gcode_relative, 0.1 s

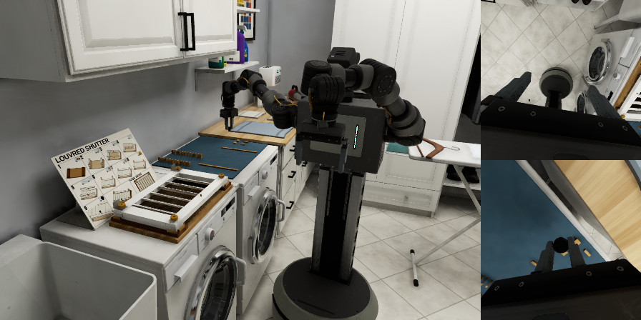R -311 -774 102, -1 -1 -100, -91 41 0, 27. L 605 60 336, 0 0 -100, 0 -100 0, 110. Base. Camera 1479 280 692, -82 -44 -37, -48 88 0

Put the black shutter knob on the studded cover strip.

T1 G91 G1 X24.1 Y-3.2 Z5.7 A-0.1 B0.1 C5.8 S17.6
